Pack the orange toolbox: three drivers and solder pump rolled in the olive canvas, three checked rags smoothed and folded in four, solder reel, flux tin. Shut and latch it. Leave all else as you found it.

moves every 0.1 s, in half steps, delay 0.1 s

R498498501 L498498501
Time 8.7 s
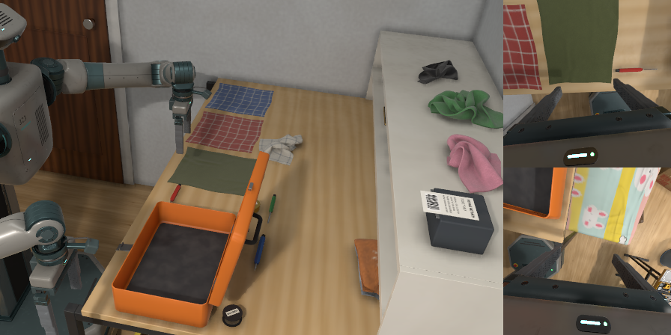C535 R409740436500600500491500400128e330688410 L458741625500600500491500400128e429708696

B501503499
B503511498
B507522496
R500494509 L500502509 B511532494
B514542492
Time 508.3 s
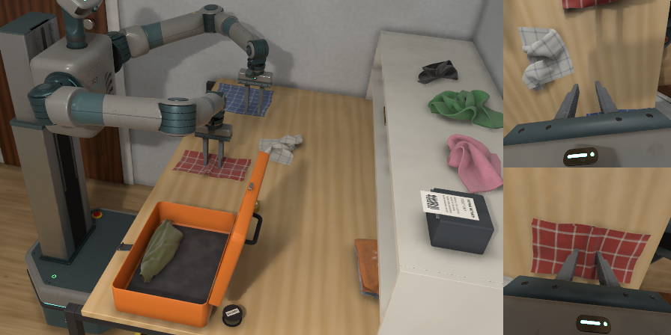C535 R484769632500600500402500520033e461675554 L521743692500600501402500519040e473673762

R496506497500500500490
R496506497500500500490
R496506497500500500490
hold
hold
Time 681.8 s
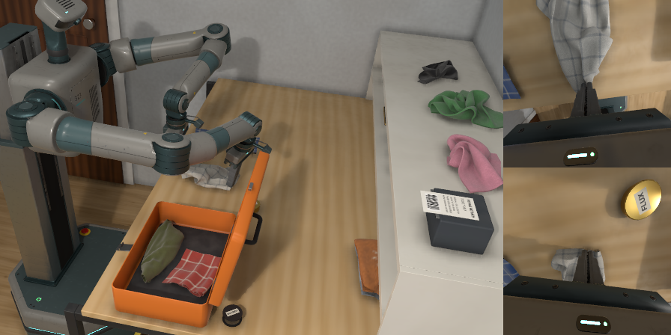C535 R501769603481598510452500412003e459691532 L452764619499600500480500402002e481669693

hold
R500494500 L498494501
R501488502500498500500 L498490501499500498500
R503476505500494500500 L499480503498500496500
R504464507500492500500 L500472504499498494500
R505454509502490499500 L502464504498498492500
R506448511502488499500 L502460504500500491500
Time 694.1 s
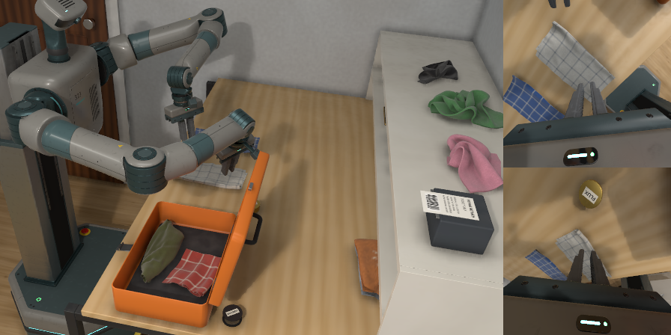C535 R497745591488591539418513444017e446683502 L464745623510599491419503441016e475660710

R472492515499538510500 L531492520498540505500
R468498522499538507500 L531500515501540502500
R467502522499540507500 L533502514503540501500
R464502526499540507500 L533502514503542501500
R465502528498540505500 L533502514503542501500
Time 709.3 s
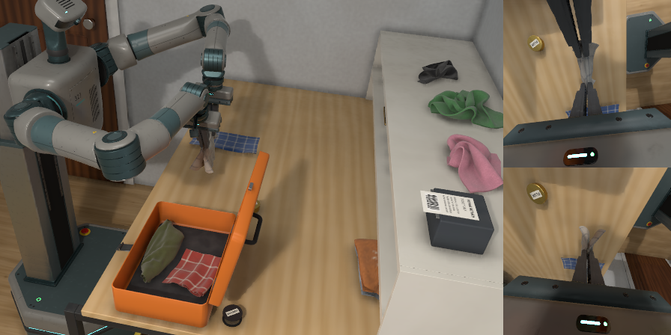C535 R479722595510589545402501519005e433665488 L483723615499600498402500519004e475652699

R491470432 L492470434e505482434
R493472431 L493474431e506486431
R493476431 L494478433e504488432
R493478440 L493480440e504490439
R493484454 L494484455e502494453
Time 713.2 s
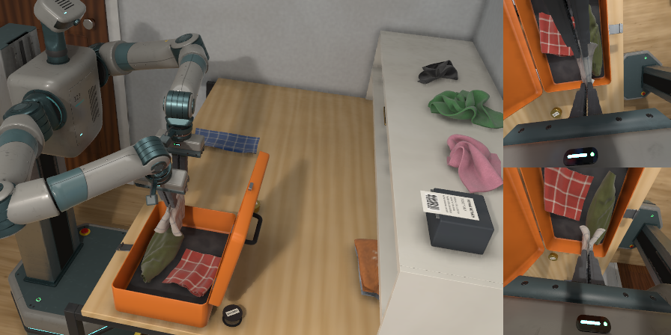C535 R461725515509589545402500520005e378680454 L465726535499600499402500519004e464655622

R511540499 L511544499
R514536497 L513540500
R517532498 L518534499
R519528497e518504504 L521532500
R521528498e521502505 L522530499
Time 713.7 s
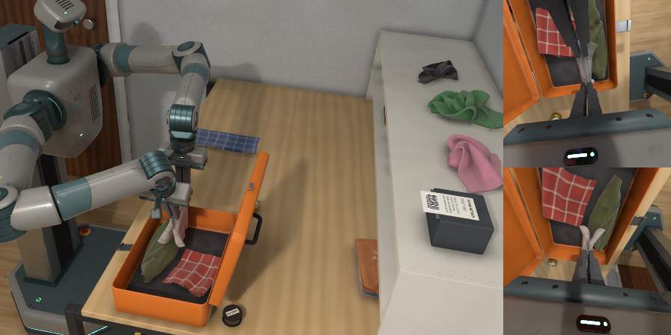C535 R464734515509589545402500520005e380682454 L468735534499600498402500519004e465661621

R523526497 L524528498
R527524495 L526526497
R527522495 L528524496
R528520496 L529524498
R528520496 L529524498
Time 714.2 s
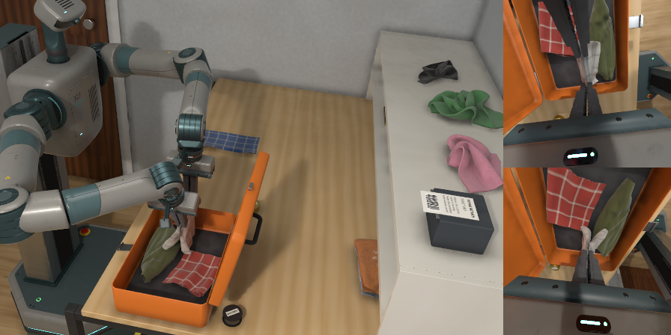C535 R470739513509589545402500520005e384683455 L473740533499600498402499519004e465666619

R525518496 L527522499
R523518497 L524520498
R517512498 L518516499
R512508498 L512510501
hold
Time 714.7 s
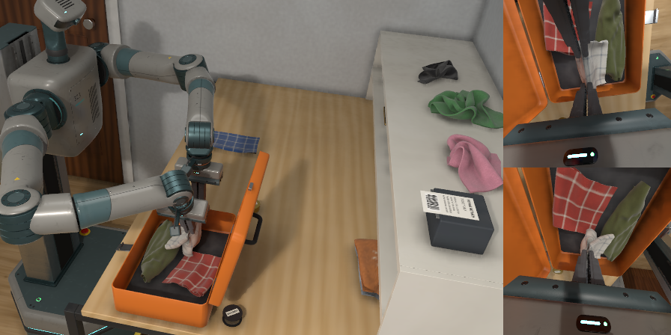C535 R475743513509589545402500520005e388685456 L479744532499600498402499519004e465670618

L502502504
hold
hold
hold
R500498500
R503500501 L502504504
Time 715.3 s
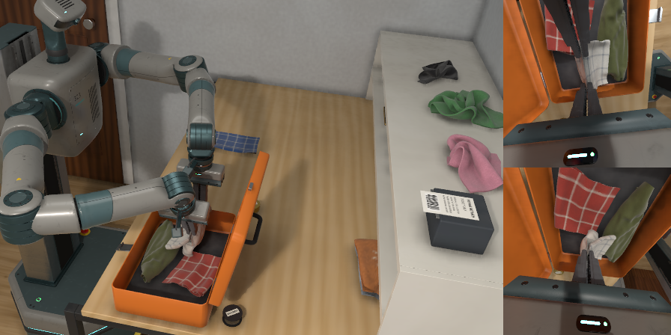C535 R476744512509589545402500520005e388685456 L479745532499600498402500519004e465670618

R504504500 L505506502
R507506501 L508510502
R509508500 L510510501
R509508500 L508510502
R508508498 L508510502
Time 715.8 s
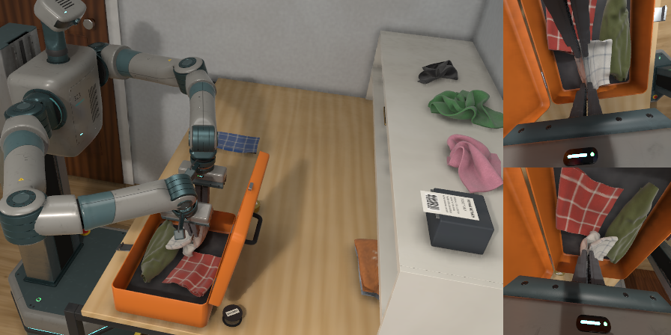C535 R478746512509589545402500520005e390685457 L481747532499600498402500519004e465671617

R508506498 L508510502
R508506498 L510510501
R509506500 L510508501
R509508500 L510510501
R507508501 L510510501e491506487
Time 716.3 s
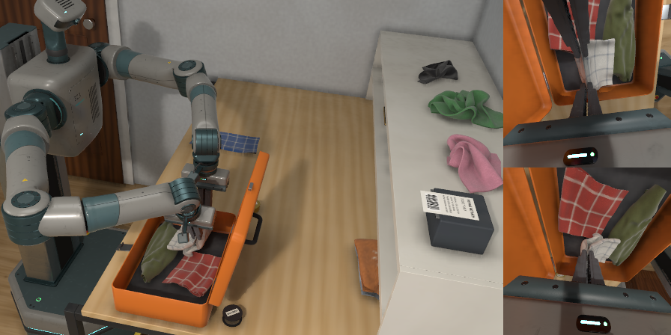C535 R480748511509589544402500520005e392686457 L484749531499600498402500519004e465673616

R507508501e514500504 L510510501e491508487
R509506500 L508508502
R509504500 L508508502
R509506500 L508510502
R508508498 L509510500
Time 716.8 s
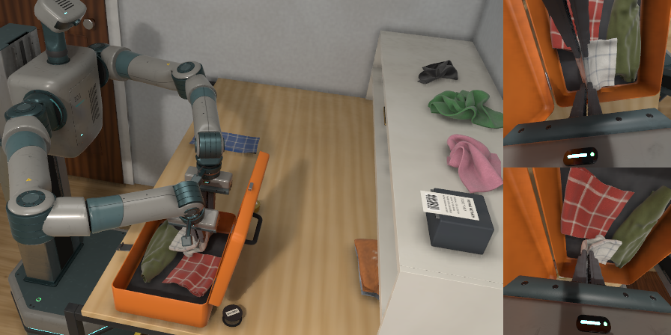C535 R482750511509589544402500520005e394686458 L486751531499600498402500519004e464675615

R508508498 L507508501
R508508498 L507508501
R507508501499498498500 L508508502
R507508501 L508508502
R507508501 L510508501
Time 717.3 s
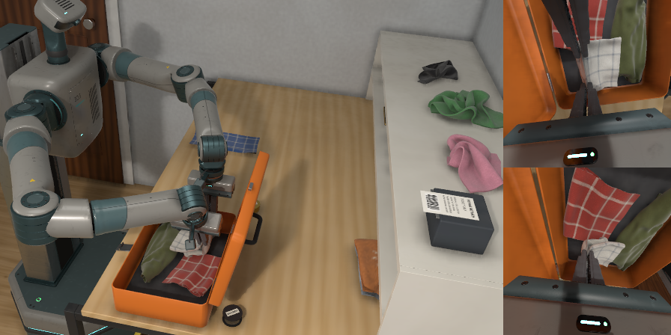C535 R484752511509589544402500519005e395687459 L488753530499600498402500519004e464677613

R508508498 L507508501
R508508498 L507508501499502498500
R506508499 L505508502
R507508501 L506510503
R507508501 L506510503
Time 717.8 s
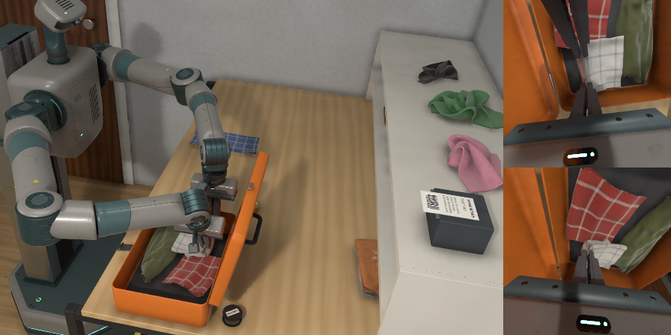C535 R486755510509589545402500519005e397688460 L490756530500600498402500520004e463679613

R506508499 L507510501
R506510499 L507508501
R506510499 L507508501
R507510501 L505508502501500497500
R507508501499500498500 L506510503
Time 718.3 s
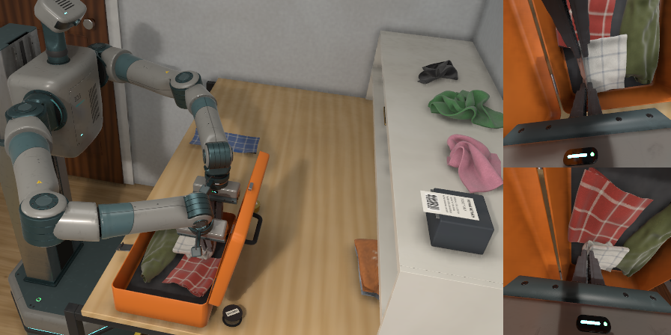C535 R488757510509589544402500519005e399689460 L492758529500600498402501520004e462681611

R507508501 L506510503
R506508499 L507508501
R506508499 L507508501e491528487
R506508499 L507508501e492532489
R507508501 L506510503e494536492
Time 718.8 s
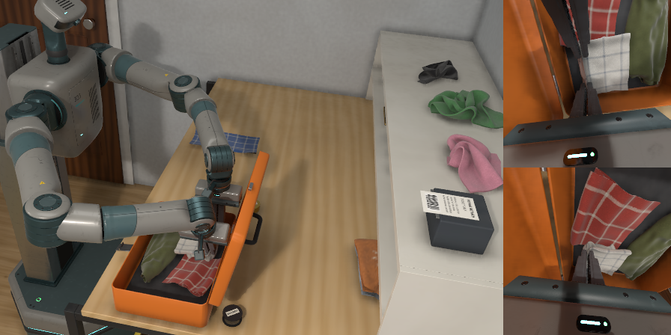C535 R490760509510589544402501519005e400690461 L494761529501600498402501520004e462685610

R507510501 L506510503e494532492
R504512500e509512504 L505510504499500498500e494532492
R506508499499500498500 L504506503e494526492
R504508500 L503506505e494530494
R504506500 L503506505e493524490
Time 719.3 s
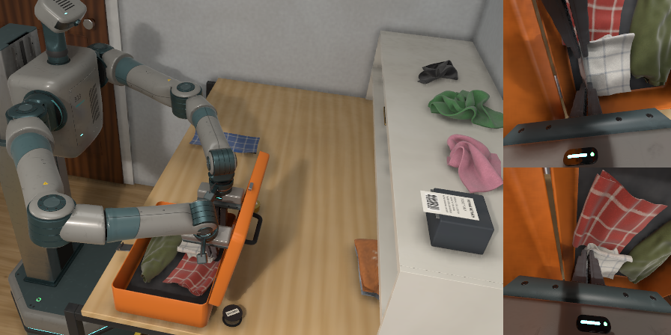C535 R491762509510589544402502519005e401691462 L495763529501600498402502520004e462690610

R503506501 L503506505e492524493
Le491518491
hold
R497500499
hold
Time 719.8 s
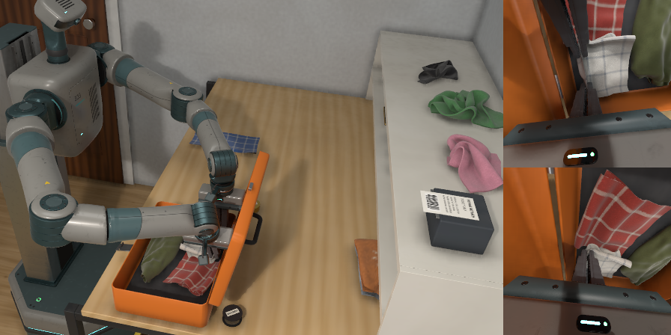C535 R492763509510589544402502519005e402691462 L496764529501600498402502520004e462694610

hold
hold
R496494500 L496492505
R492488502498500501500 L491486505500498500500
R483476502499500503500 L485476506501498502500
R477466503498500505500 L479466507502498504500
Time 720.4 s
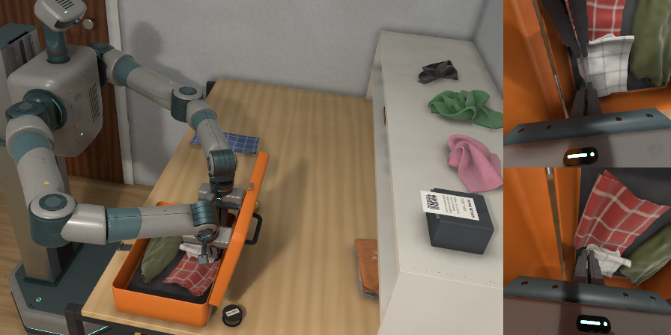C535 R491762509510589544402501519005e401690462 L495762529501600498402501519004e462693610

R472456506499500507500 L474456507503500505500
R471450504499500507500 L470450507502500508500
R467448506502500508500 L468448508502500508500
R467448506502500508500 L466448509502500508500
R465448507501500511500 L464448508503500510500
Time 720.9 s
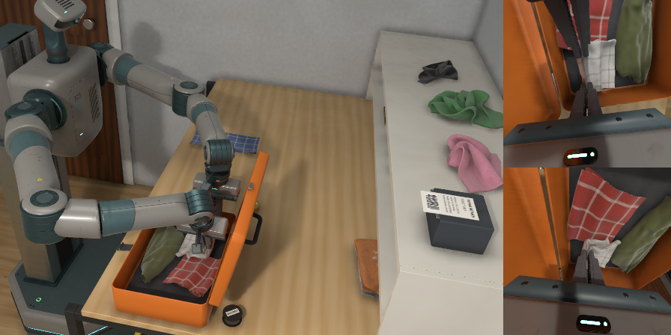C535 R484751510505589545402496519005e398687460 L488752530496600499402496519004e463688611

R462448509501500511500 L460448510502500512500
R457450509502500512500 L458450511502500512500e496474493
R457450509503500514500 L457450512503500514500
R456450510501500515500 L457450512503500514500
R457448512501500515500e498476501 L454450511503500514500
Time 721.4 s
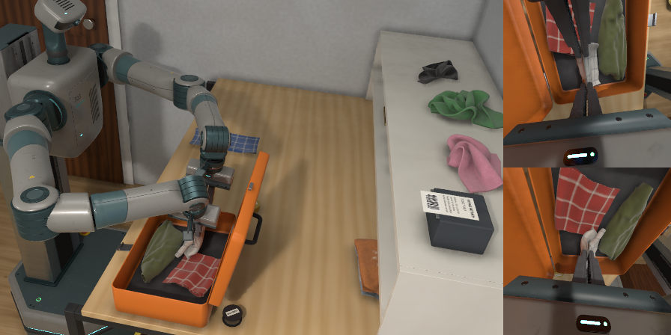C535 R475740512497589546403486520005e396684459 L479741531486599501403486519004e463683612

R455452513502500517500 L452454512504500516500
R454456511503500519500 L452458512505500518500
R451464510504500520500 L450464513504500520500
R449472511505500522500 L449472511503500523500e493494490
R452480512505498522500 L450480513503500523500e495494491
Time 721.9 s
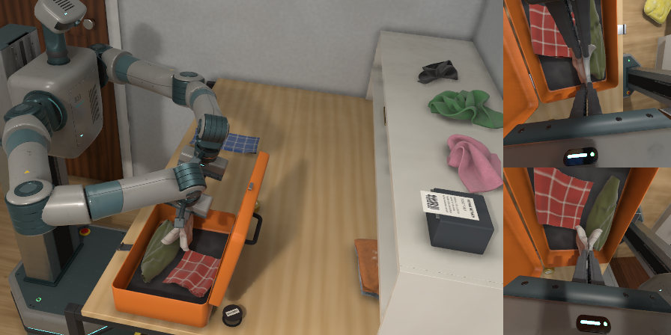C535 R465733514484586549406472519005e394680459 L469733533472596504406472518004e463681612

R457486512504498520500 L457486512504500520500e493496490
R468498508502500517500 L467498511504500516500e493504490
R480508506501500511500 L479508507
R490518503 L491518505501500506500
R499522503 L499524503
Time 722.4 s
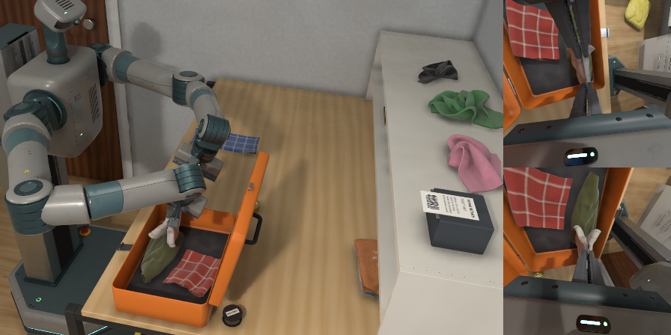C535 R460733515476583550409463518005e394680459 L464734535464593506409463518004e463681612

R504524500 L505524502500500500500
R509522500499500498500 L507522501499500498500
R512520498498500496500 L512520501498500496500
R515520499 L514520501498500496500
R518518499500500496500 L516518500500500496500
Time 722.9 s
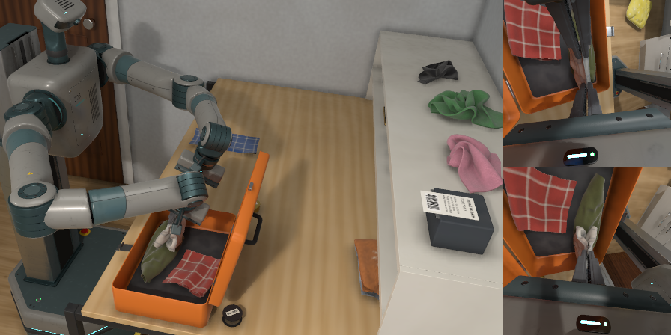C535 R463738515477583550409464518005e396682459 L467739534465593505408464518004e463684611

R515518499500500496500 L514516501
R511512499 L512512501
R506506499 L507508501499500498500
hold
L499500503499500498500
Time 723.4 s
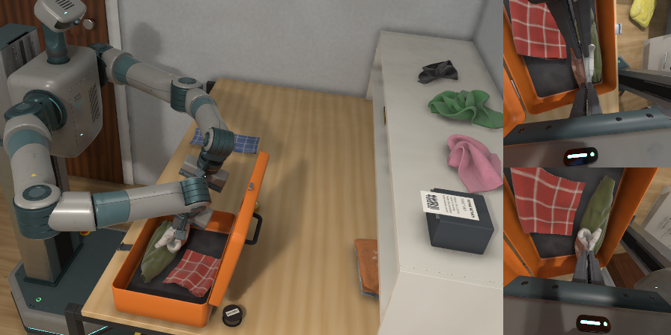C535 R465741514479584550408465518005e397683460 L469742533466594505408466518004e462685610

hold
hold
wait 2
R497498504 L497496506
R498498505 L498496508
L498496508
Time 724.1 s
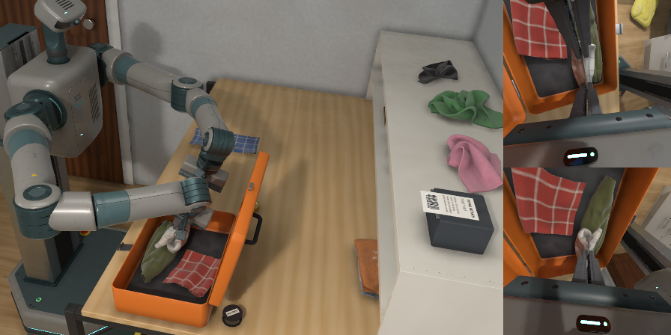C535 R465742514479584550408466518005e397683460 L469742534467594505408466518004e462685610

hold
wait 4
R501498502499500498500 L500500504
R504500500498500496500 L504502503499500498500
R512506498499500494500 L512508501499500494500
R520510496498500492500 L520510499498500492500
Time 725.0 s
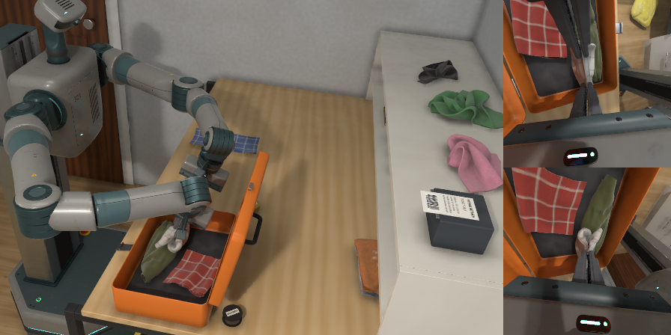C535 R466742514480584550407467518005e397683460 L470743534467594505407467518004e462685611

R527514495496500488500 L526514497499500489500
R529516496498500488500 L530516497498500488500
R531516495497500486500 L530518497497500486500
R531516495497500486500 L532518496497500486500
R534516495497500486500 L532520496497500486500
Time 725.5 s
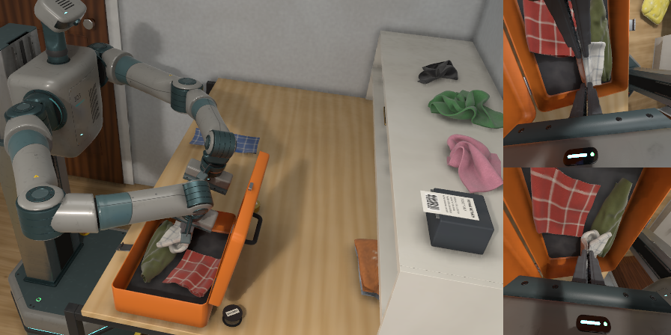C535 R473746513488587549405476519005e398685460 L477747532476597503405476518004e462686610

R531518495497500486500 L532520496498500488500
R531520495497500486500 L530520497497500486500
R529522496497500486500 L528522496497500486500
R529522496497500486500 L529522498497500486500e495502496
R529522496497500486500 L527522499498500488500
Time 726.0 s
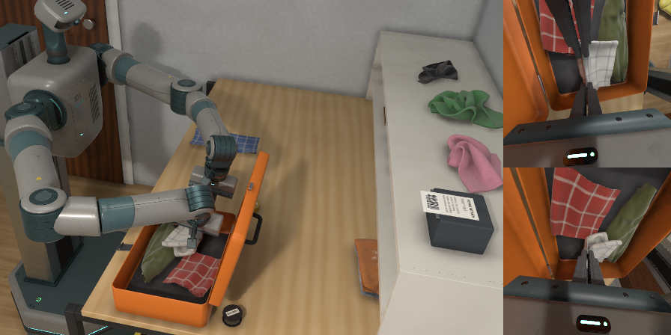C535 R480750511496588547403485519005e399687461 L483751531484599502403484519004e461687609

R527522495496500488500e509508504 L529520498498500488500
R527522495496500488500e509504504 L526522497496500488500
R525522496496500488500 L524522498496500488500
R523522497498500488500 L522524499496500488500
R521522498497500490500 L520522499498500488500
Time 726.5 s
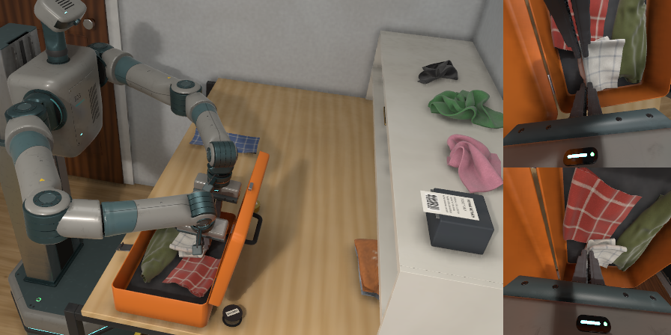C535 R486756510504589545402495519005e400689461 L490757530494600499402494519004e462688610

R520520496497500490500 L520522499499500489500
R519520497498500492500 L518520499499500489500e492528493
R517518498498502492500 L516518500498500492500
R512512498499502494500 L513514502
R507508501 L509508504500500496500
